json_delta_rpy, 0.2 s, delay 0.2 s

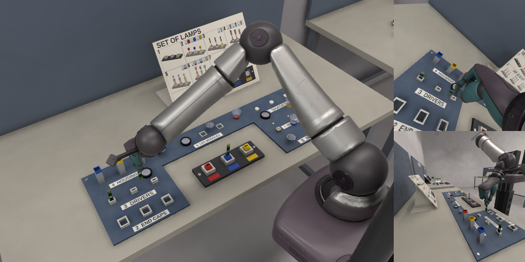R 577 259 117, 1 0 -100, 99 -16 1, 0, tips 15 38 125, 16 53 126, 6 44 67, -10 41 60, -22 40 55. Camera -89 574 962, 55 -46 -70, -67 -75 -3

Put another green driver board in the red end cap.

{"arm": {"position": {"x": -17.4, "y": -39.7, "z": 0.7}, "rotation": {"roll": -0.3, "pitch": 0.2, "yaw": -0.5}}}
